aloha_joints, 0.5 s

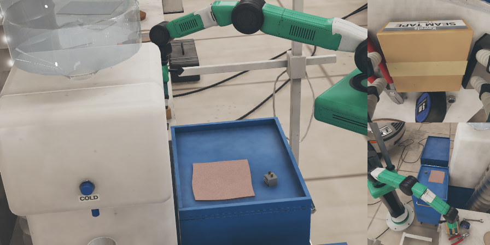R joints -23 70 42 9 58 -130, 705 314 3, 11 19 -98, -86 50 0, 111, tips 18 -64 147, 18 64 146, -18 63 147, -18 -64 147. Torso joints 839. Camera -661 1620 970, 60 -64 -49, -75 -66 -6
[-0.408, 1.223, 0.734, 0.151, 1.008, -2.276, 0.88, 0.018, -0.064, 0.147, 0.018, 0.064, 0.146, -0.018, 0.063, 0.147, -0.018, -0.064, 0.147, 0.839]

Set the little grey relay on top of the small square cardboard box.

[-0.407, 1.109, 0.874, 0.153, 0.984, -2.282, 0.89, 0.018, -0.065, 0.147, 0.018, 0.064, 0.147, -0.018, 0.063, 0.147, -0.018, -0.064, 0.147, 0.839]
